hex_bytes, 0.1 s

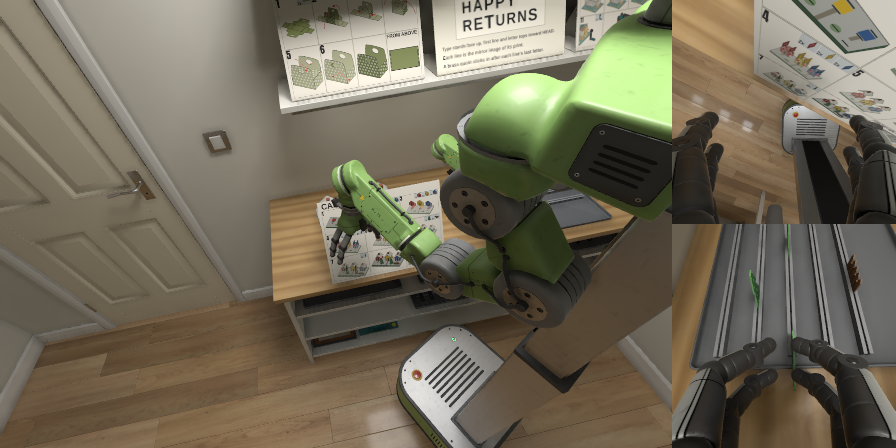R 493 846 992, 62 78 11, 17 0 -99, 13, tips 19 -15 146, 18 15 147, -18 15 147, -18 -15 147. L -10 713 583, 0 100 0, 80 0 60, 126, tips 18 74 147, 18 -74 147, -18 -74 147, -18 74 147. Base. Camera 932, -7 73 68, 100 10 0

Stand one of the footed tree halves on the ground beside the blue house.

7BE8367D6806866801E4D800800800800800800800800800800800800800800800800800800000800800800800800800800800800800800800800800800
